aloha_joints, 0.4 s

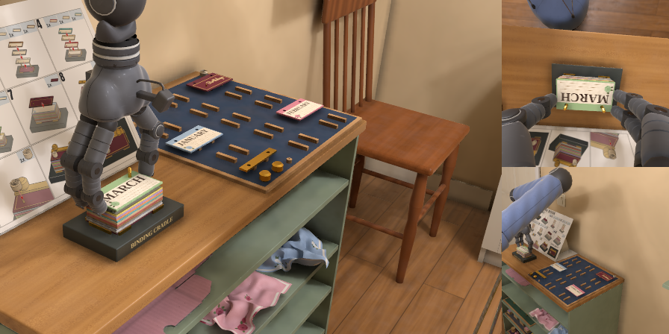R joints 114 5 -113 100 -65 20 105, 695 147 872, 0 0 -100, 19 98 0, 95, tips 0 -61 177, 15 57 178, -15 57 178. Torso joints 561. Camera 264 880 1346, 27 -84 -46, -94 -34 7
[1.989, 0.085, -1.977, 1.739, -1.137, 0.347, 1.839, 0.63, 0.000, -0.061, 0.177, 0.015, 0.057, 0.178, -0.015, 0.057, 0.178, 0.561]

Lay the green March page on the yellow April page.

[1.981, 0.083, -1.980, 1.738, -1.134, 0.339, 1.839, 0.64, 0.000, -0.063, 0.177, 0.015, 0.059, 0.178, -0.015, 0.059, 0.178, 0.561]
